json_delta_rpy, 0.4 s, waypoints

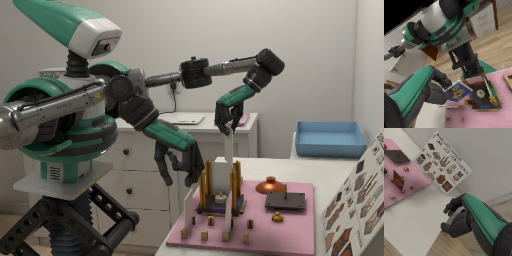R 441 -345 263, -1 0 -100, 97 26 0, 24, tips 15 27 124, 23 66 125, 6 66 125, -10 40 66, -22 39 60. L 476 51 268, -7 -2 -100, 94 34 -7, 0, tips 15 -39 124, 23 -54 125, 6 -52 125, -11 -42 57, -22 -41 52. Base. Camera 700 -1192 585, -25 94 -24, 97 25 -4

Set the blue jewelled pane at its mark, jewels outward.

{"right": {"position": {"x": -0.3, "y": -0.2, "z": 0.5}, "thumb": {"thumb_x": 0.0, "thumb_y": 0.1, "thumb_z": 0.0}, "index": {"index_x": 0.5, "index_y": 0.5, "index_z": -0.2}, "middle": {"middle_x": 0.0, "middle_y": 0.1, "middle_z": 0.1}, "ring": {"ring_x": 0.0, "ring_y": 0.0, "ring_z": 0.1}, "little": {"little_x": 0.2, "little_y": 0.0, "little_z": 0.1}}, "left": {"position": {"x": 8.5, "y": 29.8, "z": -5.9}, "rotation": {"roll": 0.1, "pitch": -0.1, "yaw": -15.0}, "thumb": {"thumb_x": -0.6, "thumb_y": -6.2, "thumb_z": -2.0}, "index": {"index_x": -0.3, "index_y": 3.1, "index_z": -1.0}, "middle": {"middle_x": -0.2, "middle_y": 4.2, "middle_z": -1.9}, "ring": {"ring_x": -0.1, "ring_y": -0.1, "ring_z": -0.2}, "little": {"little_x": 0.4, "little_y": 0.0, "little_z": 0.2}}, "base": {"forward": -0.2, "left": 0.1, "turn_left": 0.0}}
